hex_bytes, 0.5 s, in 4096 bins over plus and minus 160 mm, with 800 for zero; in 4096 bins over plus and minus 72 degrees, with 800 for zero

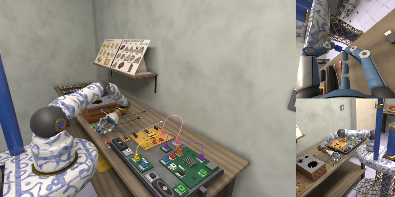R -283 545 922, -53 44 -72, 25 90 37, 22, tips 0 -40 147, 8 3 147, -8 3 147. Base. Camera 588, 1 33 95, 100 -2 0

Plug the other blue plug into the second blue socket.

7978C472A521A48760DFA800800800800800800800800800800800800
